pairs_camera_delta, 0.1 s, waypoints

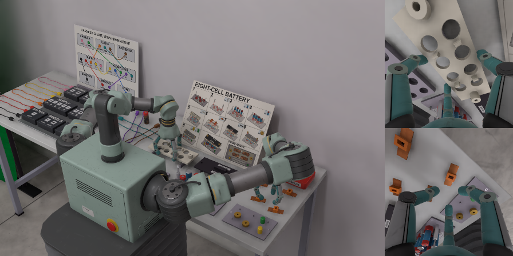R 294 259 1770, 2 84 55, -50 48 -72, 44, tips 0 -30 146, 26 15 146, -26 15 146. L -98 106 2073, 2 84 55, 59 -45 67, 96, tips 0 66 146, 42 -29 146, -42 -28 146. Base. Camera 1263, -3 -84 -55

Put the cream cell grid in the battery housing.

R: position x=+24 y=+24 z=+8 rotation rx=-0.2 ry=-6.9 rz=-5.0 grip=+1 thumb thumb_x=+0 thumb_y=+1 thumb_z=+0 index index_x=+0 index_y=+0 index_z=+0 middle middle_x=-1 middle_y=+0 middle_z=+0 | L: position x=+18 y=-10 z=-28 rotation rx=-0.4 ry=+0.4 rz=-0.3 grip=-3 thumb thumb_x=+0 thumb_y=-6 thumb_z=+1 index index_x=+1 index_y=+3 index_z=+0 middle middle_x=-2 middle_y=+2 middle_z=+0 | base forward=+0 left=+0 turn_left=+0.0
